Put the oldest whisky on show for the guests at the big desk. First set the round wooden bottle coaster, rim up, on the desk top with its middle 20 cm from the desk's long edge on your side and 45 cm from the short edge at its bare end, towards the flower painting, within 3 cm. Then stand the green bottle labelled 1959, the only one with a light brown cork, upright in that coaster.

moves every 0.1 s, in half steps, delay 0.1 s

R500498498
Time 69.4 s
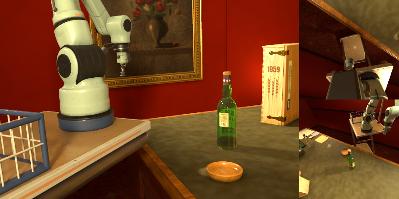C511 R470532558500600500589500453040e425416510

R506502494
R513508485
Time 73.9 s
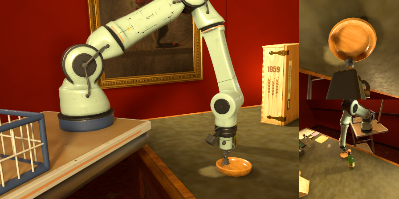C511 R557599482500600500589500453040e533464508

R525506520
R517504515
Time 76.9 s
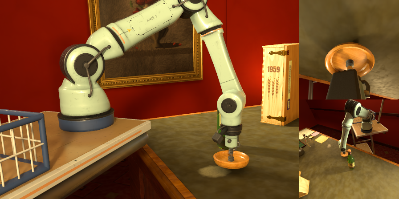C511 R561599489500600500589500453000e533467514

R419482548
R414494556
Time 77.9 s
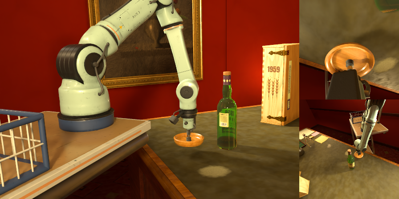C511 R532595531500600500588500453000e507458543

R509500602e434526567
R511502593e444528554
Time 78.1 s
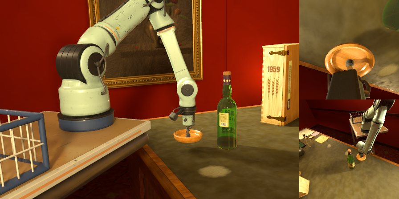C511 R533595543499600500589500453000e499460552

R508506584e455530545
R507518566
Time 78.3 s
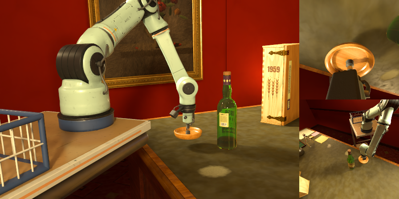C511 R534596553500600500589500453000e492464559

R505532548
R502538528
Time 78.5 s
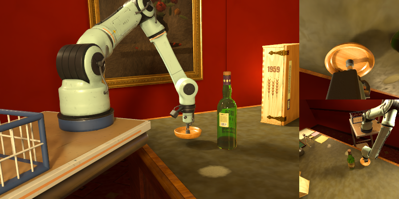C511 R535599559500600499589500453000e489468563

R501534512
R500524504
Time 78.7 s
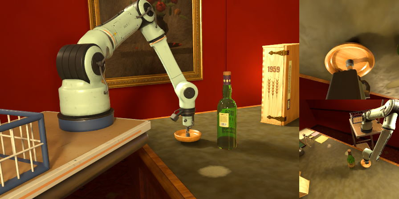C511 R535603562500600500589500454000e489472565

R498516500
hold
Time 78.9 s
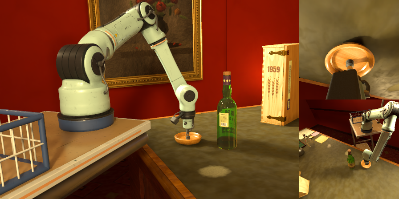C511 R535606563500600500589500453000e490475565

R500502498500500500530
hold
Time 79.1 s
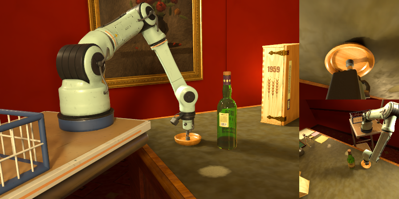C511 R535606563500600500589500454000e491476566

hold
hold
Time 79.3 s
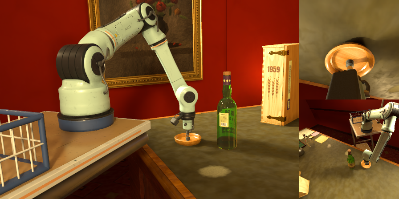C511 R535607563500600500589500453040e491476566

hold
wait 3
R498486500
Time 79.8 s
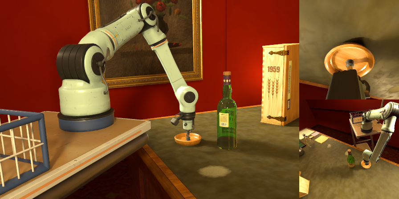C511 R535607563500600500589500453040e491476566

R498470500500500498500
R500448498497500492500
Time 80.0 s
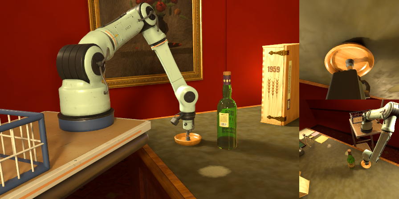C511 R535606563500600500589500453040e490475565

R500428498493500484500
R500414498488502477500
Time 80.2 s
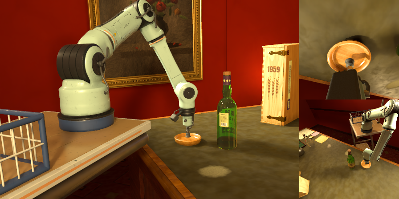C511 R535601563502600499589498454040e487471565

R502404498484502473500e375474525
R504400496484502471500e369484523
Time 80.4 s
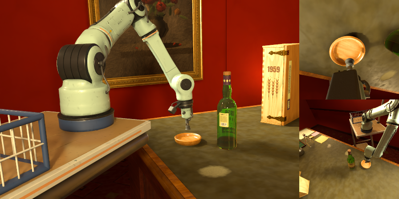C511 R535591562510599495588488453040e477466567

R504400496484502471500
R506400498482502469500
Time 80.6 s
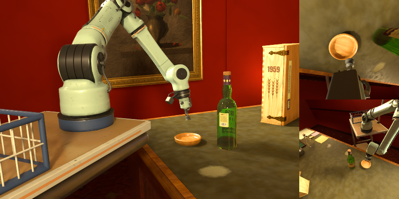C511 R536581562521597489586477454040e463464569

R506402496482500469500
R508408493484500469500
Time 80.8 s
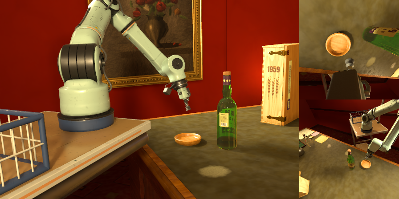C511 R536570562531593483582464455040e450463570

R513418491484502469500
R519436487482502469500
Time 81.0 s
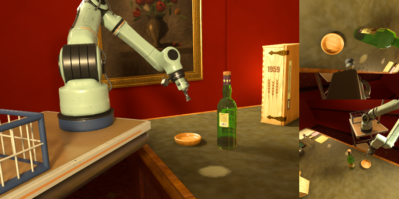C511 R537560561541588478577453458040e439464571

R523454484482502471500
R521472486486502475500
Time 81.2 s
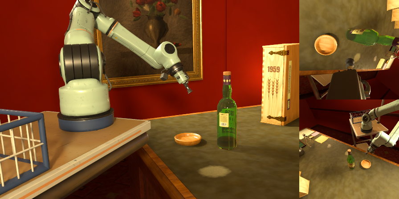C511 R539552560551581472571442460040e432469572

R517488489491500481500
R509496491493500488500
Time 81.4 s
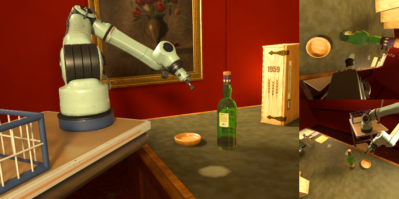C511 R542549559558575467565434463040e428476574

hold
hold
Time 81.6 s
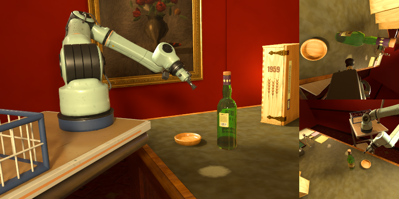C511 R543549558561571465562430465040e426480575

hold
hold
hold
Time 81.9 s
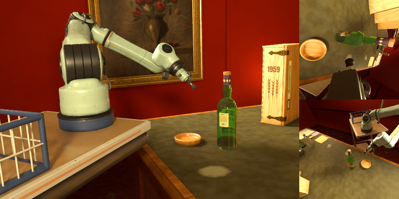C511 R543549558561571465562429465040e426480575

hold
R502500496
hold
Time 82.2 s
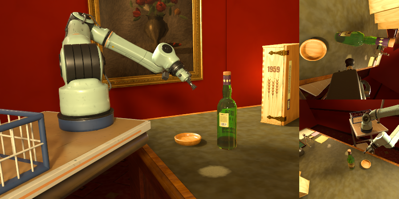C511 R543549558561571465562429465040e426480576

hold
hold
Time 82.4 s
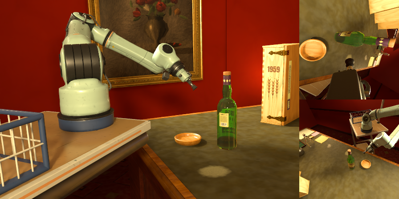C511 R543549558561571465562429465040e426480576

R508500493
R519502487
R535506478e537506507
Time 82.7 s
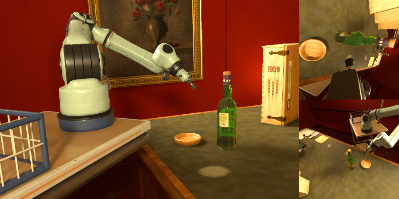C511 R544549558561571465562429465040e427480576

R548510471
R554512466
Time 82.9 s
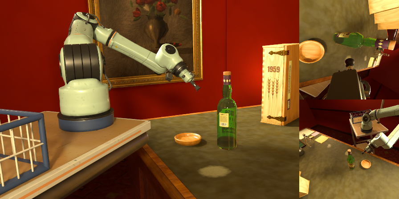C511 R548550556561571465562429465040e431481577

R554514466502500500460
R548516471
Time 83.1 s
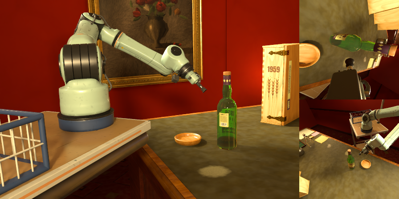C511 R554552552561571465562429465040e438481578

R542518475
R533520480
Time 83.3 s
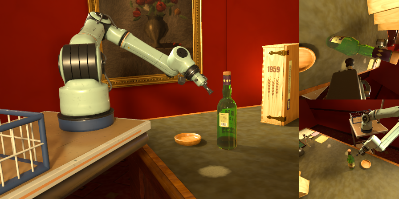C511 R559554549561571465562430465040e445481578

R525520482
R517518487
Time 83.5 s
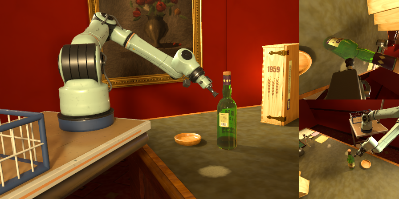C511 R563556547561571465562430465000e450482578

R513514491
R508510493
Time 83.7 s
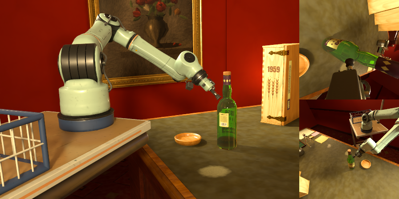C511 R566559545561571465562430465000e453483578

R504506494
R504504496
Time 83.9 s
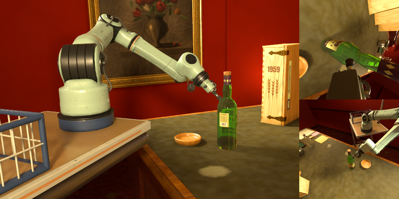C511 R567560545561571465561429465000e454484579

R504504496
hold
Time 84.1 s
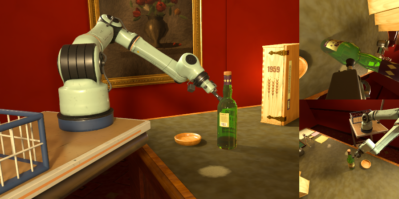C511 R567560545562571465561429465000e455484579

hold
R502498496
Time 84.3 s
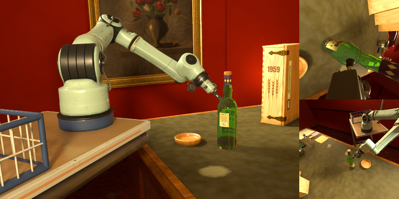C511 R567560545562571465561429465000e455484579

R502490496
R502476496
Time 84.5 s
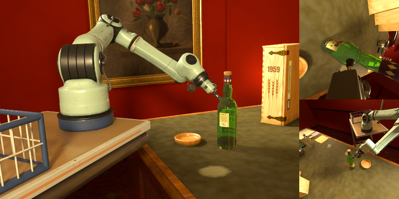C511 R567560545562571465561429465000e455484579

R500462498
R494452500
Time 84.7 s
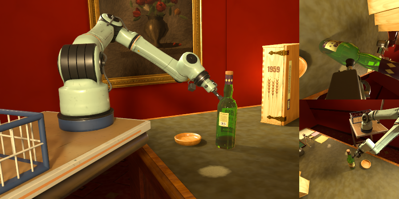C511 R567558544561571465562429465000e455483578

R484444505
R461458519
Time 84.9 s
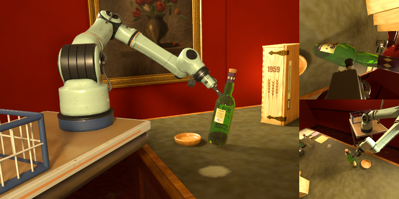C511 R567554545561571465562430465000e454479577

R440478532e426510503
R429490541e414518504
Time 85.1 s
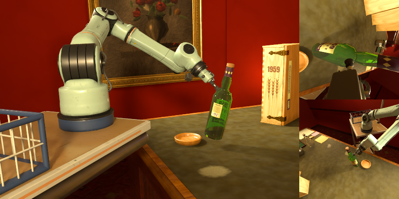C511 R563549547561571465562430465000e448477576

R427494541e418514498
R434496535e427512495
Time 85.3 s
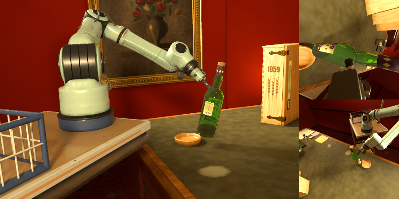C511 R555548551561571465561430465000e439479577

R444498530e437512494
R454498523e451510493
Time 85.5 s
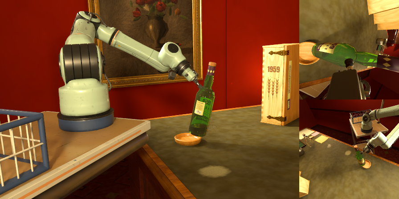C511 R548548556561571465561430465000e431480576

R465498516e462508495
R477498510e476506496
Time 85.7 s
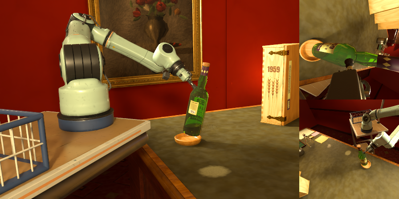C511 R543549559561571465561429465000e425481576

R484498507e486504497
Re492500499
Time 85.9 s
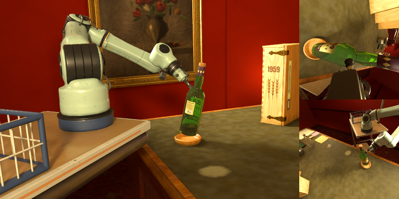C511 R540549560561571465562429465000e422482575

hold
hold
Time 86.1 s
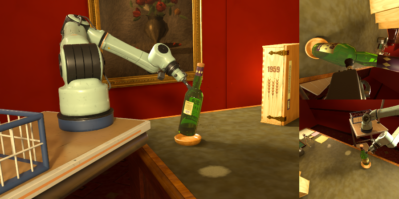C511 R539549561561571465561429465000e421482575

R500496498
hold
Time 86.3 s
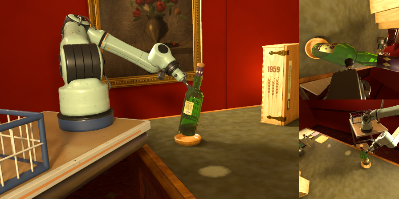C511 R539549561561571465561429465000e421482575

R502502498
R504510498
